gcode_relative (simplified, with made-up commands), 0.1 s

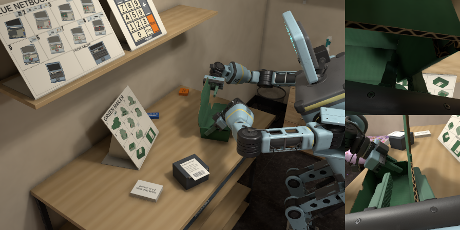R 633 -75 154, -2 98 -21, 100 3 7, 36. L 604 112 41, 66 11 -74, -2 99 13, 17. Base. Camera 348 1494 1075, 25 -79 -55, -96 -29 -2

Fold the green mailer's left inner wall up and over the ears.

T1 G91 G1 X0.0 Y0.0 Z0.0 A0.0 B0.0 C0.0 S35.5
T2 G91 G1 X0.0 Y-0.1 Z-3.0 A0.2 B0.2 C0.0 S12.2
